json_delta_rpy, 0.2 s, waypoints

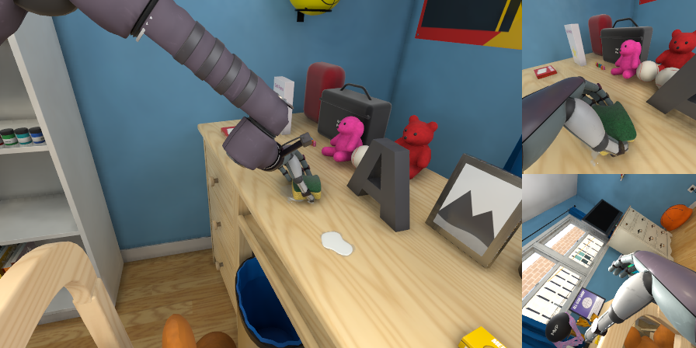R 541 28 995, 55 82 15, 83 -56 1, 114, tips 15 -24 137, 21 109 141, 4 109 141, -13 110 136, -28 111 118. L 502 794 781, 44 37 -82, 47 -87 -14, 70, tips 17 3 140, 21 -82 141, 4 -82 141, -13 -84 136, -28 -77 121. Camera 702 207 1146, -43 76 -49, 86 50 2

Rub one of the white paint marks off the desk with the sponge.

{"right": {"position": {"x": -0.1, "y": 0.4, "z": -0.1}, "rotation": {"roll": 0.1, "pitch": -0.1, "yaw": 0.0}}, "left": {"position": {"x": -48.6, "y": 6.1, "z": -0.6}, "rotation": {"roll": -0.2, "pitch": -0.1, "yaw": -0.5}, "grip": 0.47, "thumb": {"thumb_x": -1.5, "thumb_y": -2.8, "thumb_z": 0.0}, "index": {"index_x": -0.1, "index_y": 2.9, "index_z": -1.0}, "middle": {"middle_x": 0.1, "middle_y": 1.4, "middle_z": -0.6}, "ring": {"ring_x": 1.0, "ring_y": 0.0, "ring_z": 0.0}, "little": {"little_x": -0.1, "little_y": -0.6, "little_z": 0.0}}}
